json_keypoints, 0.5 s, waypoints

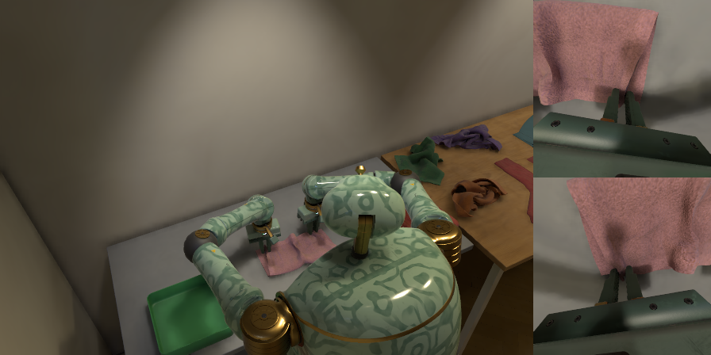R 541 -158 18, -1 3 -100, -2 100 3, 14. L 545 35 20, 0 -3 -100, 23 97 -3, 13. Base. Camera -336 409 1152, 70 -32 -64, -45 -89 -6
{"right": {"points": [541.7, -162.1, 137.5, 540.9, -174.9, 17.0, 540.4, -141.1, 18.2]}, "left": {"points": [545.1, 39.3, 139.7, 548.8, 51.1, 19.2, 541.3, 19.3, 20.3]}, "base": [0.0, 0.0, 0.000]}

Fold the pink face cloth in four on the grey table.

{"right": {"points": [540.9, -156.1, 136.0, 539.8, -164.3, 15.6, 539.4, -138.9, 16.6]}, "left": {"points": [544.6, 34.2, 139.2, 547.4, 42.2, 18.9, 541.7, 18.2, 19.7]}, "base": [0.0, -0.1, 0.000]}
